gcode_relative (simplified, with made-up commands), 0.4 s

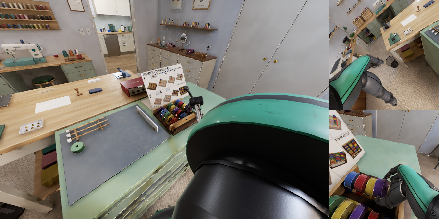R 380 -673 69, 50 -10 -86, -19 -98 0, 33, tips 16 14 125, 15 79 125, 7 45 63, -10 43 56, -22 42 51. L 397 451 455, 0 0 -100, -100 0 0, 96, tips 15 12 123, 21 -106 124, 4 -106 125, -13 -107 122, -28 -104 102. Base. Head -48 37. Camera 102 -65 563, 50 -59 -63, -74 -67 4

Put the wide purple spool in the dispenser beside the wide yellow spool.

T1 G91 G1 X-7.0 Y1.1 Z-10.0 A-1.6 B-8.5 C0.0 S17.7
